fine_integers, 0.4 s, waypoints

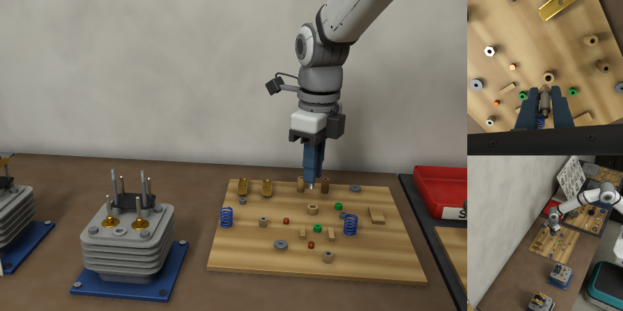R 622 241 93, 0 0 -100, 90 -45 0, 15. Base. Camera -137 285 450, 91 12 -40, 13 -99 0
62246,24092,9326,26683,16529,34,1504,0,0,0

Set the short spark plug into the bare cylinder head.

55073,32670,17490,22170,22202,2,713,-18,1,0
